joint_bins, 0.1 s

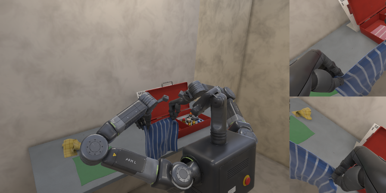R joints 123 36 -68 122 90 -94 84, 381 -47 283, 0 19 -98, 99 15 3, 0, tips 9 40 124, 18 43 123, 4 53 128, -13 47 122, -28 49 109. L joints 136 54 -82 125 99 -83 72, 380 129 282, 0 -20 -98, -99 14 -3, 0, tips 14 -41 125, 20 -53 126, 4 -49 126, -13 -47 122, -28 -49 109. Torso joints 206. Base. Camera -382 650 782, 78 -52 -34, -56 -83 -1

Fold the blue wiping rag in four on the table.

124 129 127 132 125 131 131 0 128 128 128 128 128 128 128 128 128 128 128 128 128 128 128 125 129 127 132 124 130 130 0 128 128 128 128 128 128 128 128 128 128 128 128 128 128 128 128 128 128 128
